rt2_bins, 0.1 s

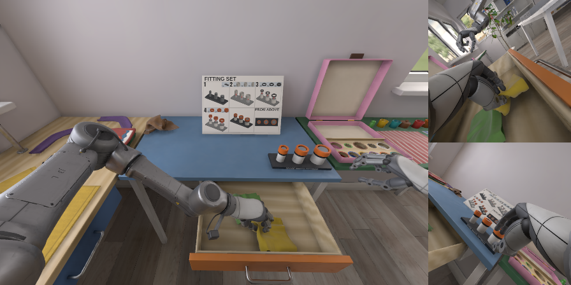R 479 -472 862, 56 32 -77, 66 38 64, 28, tips 15 29 134, 26 73 135, 6 73 136, -11 44 71. L 381 -153 705, 0 -36 -93, 0 93 -36, 13, tips 16 -36 134, 26 -65 136, 7 -65 135, -11 -43 71. Base. Head 0 38. Camera 140 -2 1256, 79 0 -62, 0 -100 0

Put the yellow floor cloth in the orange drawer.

0 128 128 128 128 128 128 187 128 128 128 128 128 128 128 128 128 128 128 128 128 129 128 128 128 128 209 128 129 128 128 127 128 128 127 128 128 128 128 128 128 128 128 128
